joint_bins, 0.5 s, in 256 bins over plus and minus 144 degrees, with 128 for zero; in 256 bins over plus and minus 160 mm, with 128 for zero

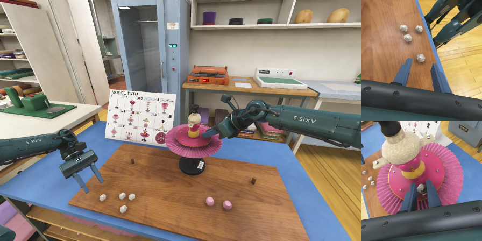R joints 100 17 -106 72 -54 36 -31, 596 69 208, 25 70 -67, 94 -34 -1, 20. L joints 82 77 -109 70 -41 91 -127, 351 441 60, -25 -70 -67, -94 33 0, 41. Torso joints 393. Base. Camera 116 29 527, 83 26 -49, 30 -95 0

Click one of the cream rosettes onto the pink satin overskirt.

127 127 128 127 128 127 128 0 128 128 128 127 128 128 128 96 128 128 128 128
